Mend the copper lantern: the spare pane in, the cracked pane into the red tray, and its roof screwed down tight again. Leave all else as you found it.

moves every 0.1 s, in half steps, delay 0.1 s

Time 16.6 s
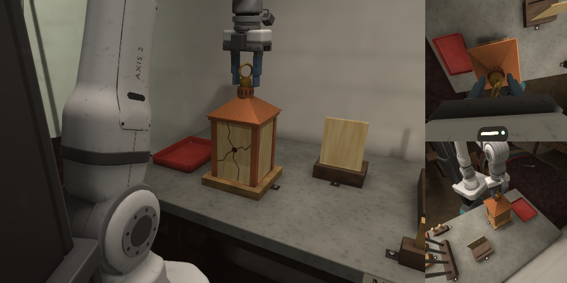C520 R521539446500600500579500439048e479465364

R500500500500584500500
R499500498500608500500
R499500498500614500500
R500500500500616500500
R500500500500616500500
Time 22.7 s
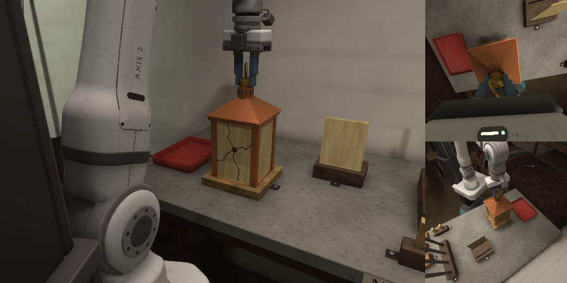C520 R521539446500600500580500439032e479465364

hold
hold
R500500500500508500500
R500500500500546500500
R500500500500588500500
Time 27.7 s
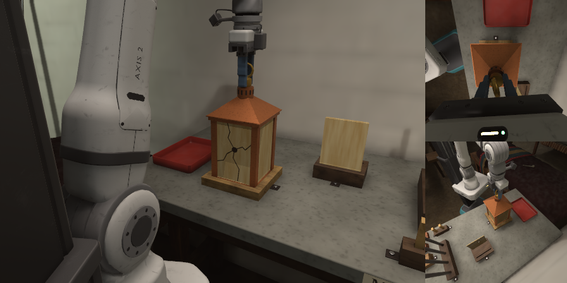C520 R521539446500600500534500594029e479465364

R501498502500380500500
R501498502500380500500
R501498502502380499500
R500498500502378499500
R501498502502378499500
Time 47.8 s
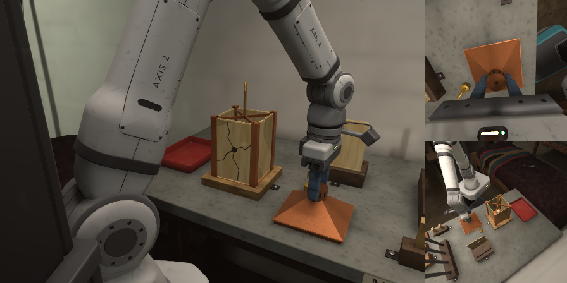C520 R557591400500600500441500419041e499469361

hold
hold
hold
R500484500
R500458500
R490430501499500498494
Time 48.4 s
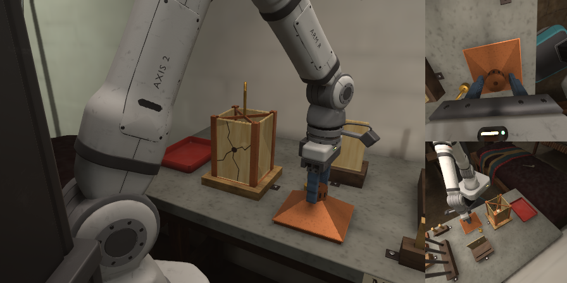C520 R557589400500600500441500419056e498469360

R474412501495498494500
R456408507494496490486
R436412518491496487500
R424420531490496488493
R418428542490496488500
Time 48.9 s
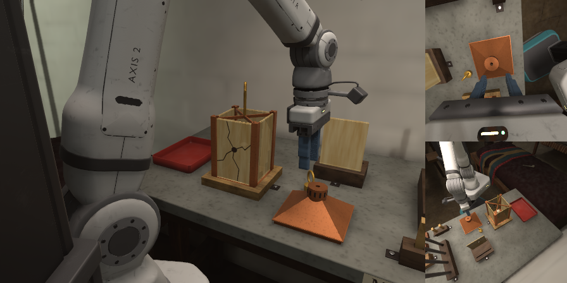C520 R549570402506600496443501418042e484463353

R417436548492496488494
R415444552492496488500
R415448558492496488500
R416452565491496487500
R418458571492496488500
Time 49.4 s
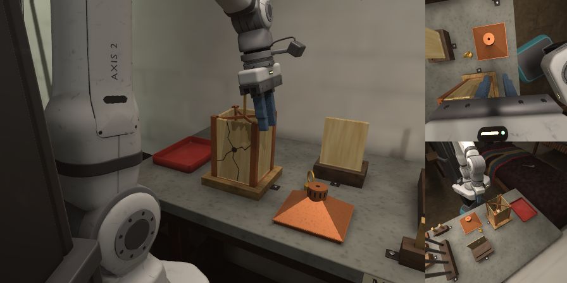C520 R526553415519597488446500416029e470461348

R425466575492494488500
R444476572492496491500
R468488564493498492500
R490498546496498495500
R498502523
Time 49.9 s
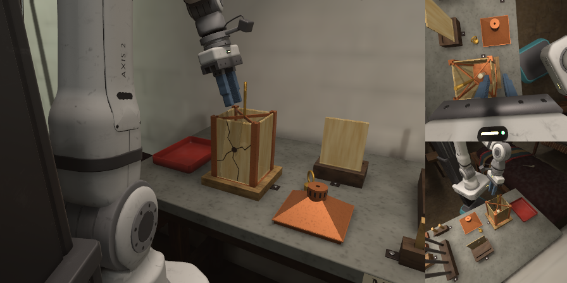C520 R512546433529594482449500414029e471463358

hold
R502500499
hold
R502504499
R502526499
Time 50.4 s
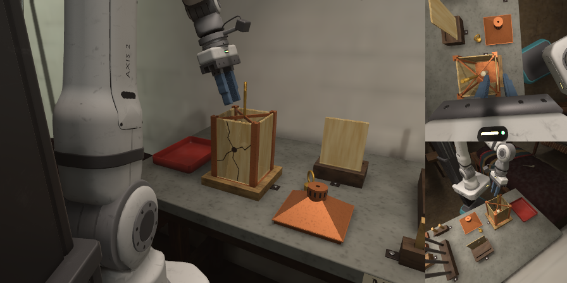C520 R512547434529594483450500414029e471463358

R500550497
R499568498
R499566498
R500554500
R500536500
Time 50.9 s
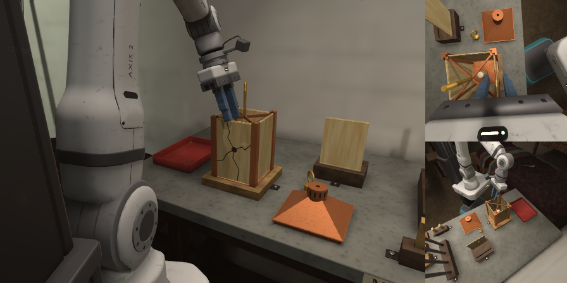C520 R512560434529594482450500414029e472464363

R500518500
hold
hold
R500500500500500500471
hold
hold
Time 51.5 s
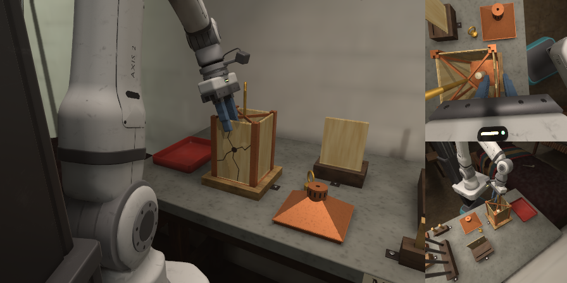C520 R512563434529594482450500414029e473464364

hold
hold
hold
hold
hold
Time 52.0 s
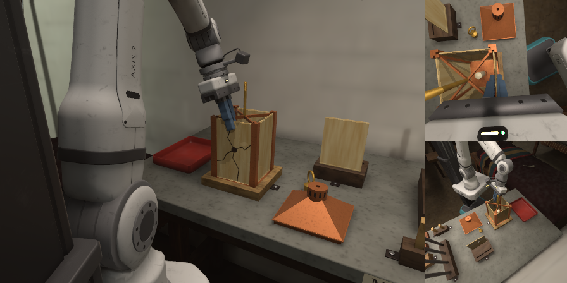C520 R512563434529594482450500414003e473464364

R500474500
R500448500
R499424498
R499416498
R499410498
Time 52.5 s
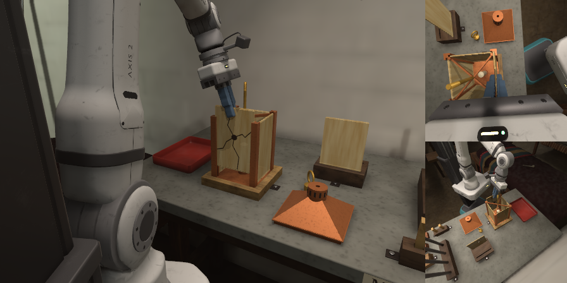C520 R512551434529594482450500414003e471463359

R500410500
R500412500
R500414500
R499414498
R500416497
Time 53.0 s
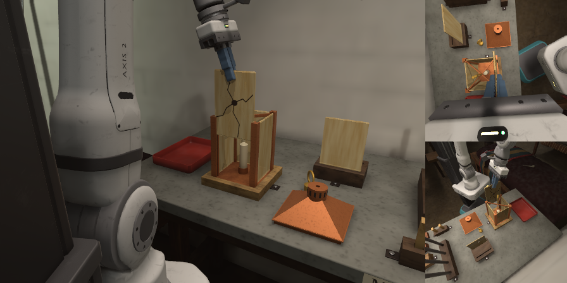C520 R512531434529594482450500414003e470462355

R500428500
R500446500
R500472500
hold
R502498499
